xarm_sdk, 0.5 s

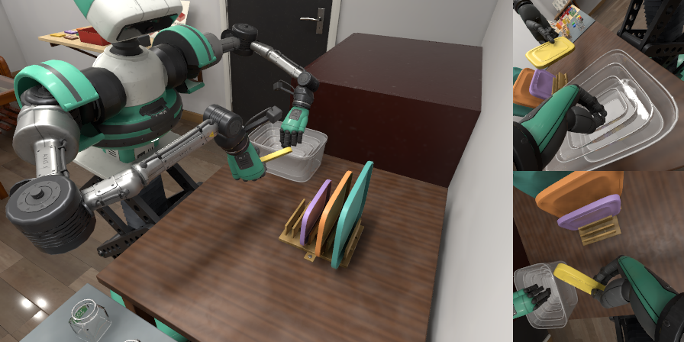R 397 53 961, -32 81 -48, 51 -28 -81, 0, tips 15 38 124, 23 51 125, 6 52 124, -10 43 56, -22 42 51. L 369 312 857, 0 2 -100, -1 100 2, 0, tips 15 -42 124, 24 -50 125, 6 -50 125, -10 -41 60, -21 -40 55. Base. Camera 740 -557 1427, -40 71 -58, 87 49 0
right.set_servo_cartesian([397.5, 53.5, 960.8, -120.8, -19.2, 32.5])
right.set_gripper_position(0)
right.move_thumb(14.8, 37.9, 123.7)
right.move_index(23.2, 50.6, 124.6)
right.move_middle(5.7, 51.7, 124.2)
right.move_ring(-10.1, 42.8, 56.1)
right.move_little(-21.7, 41.7, 50.7)
left.set_servo_cartesian([369.0, 312.5, 857.2, 179.1, -0.1, -179.6])
left.set_gripper_position(0)
left.move_thumb(15.1, -41.6, 124.2)
left.move_index(24.0, -50.3, 125.2)
left.move_middle(6.2, -50.1, 125.0)
left.move_ring(-9.6, -40.9, 60.5)
left.move_little(-21.3, -39.8, 55.1)
base.move(0.0, 0.0, 0.0)

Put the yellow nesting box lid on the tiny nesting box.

right.set_servo_cartesian([374.7, 64.4, 958.4, -102.5, -12.1, 14.5])
right.move_thumb(17.4, 55.8, 116.1)
right.move_index(21.5, 42.6, 121.3)
right.move_middle(5.9, 47.2, 122.0)
right.move_ring(-10.3, 42.7, 56.0)
right.move_little(-21.0, 40.9, 51.2)
left.set_servo_cartesian([368.2, 309.4, 882.7, 179.1, -0.1, -179.6])
left.move_thumb(15.4, -45.7, 122.9)
left.move_index(22.9, -47.9, 124.7)
left.move_middle(6.3, -48.4, 124.4)
left.move_ring(-9.6, -41.0, 60.7)
left.move_little(-21.0, -39.8, 55.1)
base.move(-0.1, -0.1, 0.0)
